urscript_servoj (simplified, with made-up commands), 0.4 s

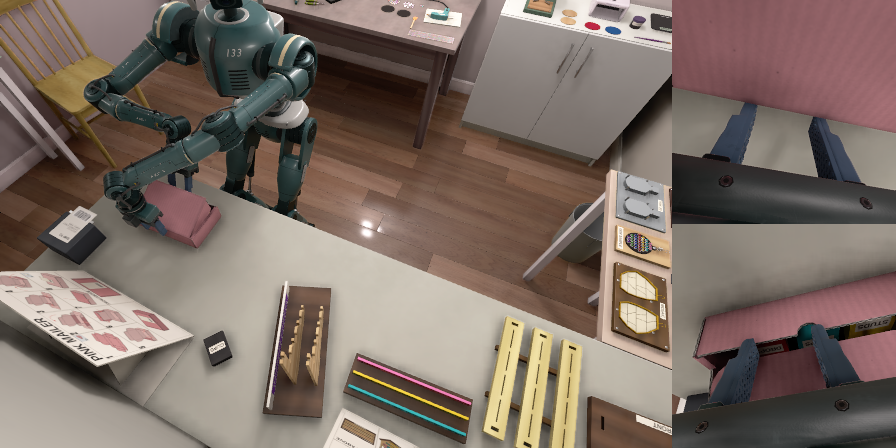R joints 72 22 -89 114 47 -91 89, 429 -21 68, 43 2 -90, -5 100 0, 50. L joints 89 -6 -114 38 110 -78 45, 576 0 58, -5 1 -100, -6 100 1, 50. Torso joints 372. Base. Camera 868 756 976, -50 -24 -83, -45 89 1
right: servoj([1.2561, 0.3810, -1.5606, 1.9918, 0.8160, -1.5859, 1.5482])
right: rq_move(138)
left: servoj([1.5614, -0.1059, -1.9836, 0.6644, 1.9216, -1.3558, 0.7887])
left: rq_move(140)
set_torso([0.372])
set_base([0.000, 0.000, 0.0000])

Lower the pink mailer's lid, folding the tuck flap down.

right: servoj([1.2574, 0.3807, -1.5598, 1.9856, 0.8129, -1.5832, 1.5448])
left: servoj([1.5609, -0.1057, -1.9825, 0.6645, 1.9241, -1.3584, 0.7888])
